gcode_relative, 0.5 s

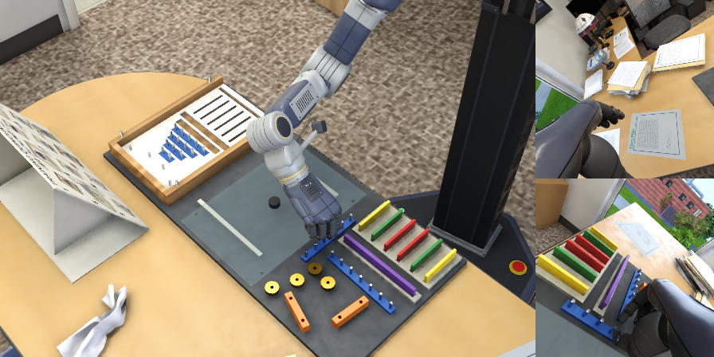R 459 -129 57, 2 9 -100, 20 97 9, 3, tips 15 33 124, 16 60 125, 6 43 74, -9 40 66, -22 39 59. L 371 334 413, 0 0 -100, -100 0 0, 96, tips 15 12 123, 21 -106 124, 4 -106 125, -13 -107 122, -28 -104 102. Base. Camera 1179 297 1189, -52 -40 -76, -58 82 -4

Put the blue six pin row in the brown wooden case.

T1 G91 G1 X0.2 Y0.0 Z-18.0 A0.0 B0.0 C0.0 S0.0
T1 M100 (thumb) -0.1 7.7 0.9
T1 M100 (index) 0.8 -6.3 0.9
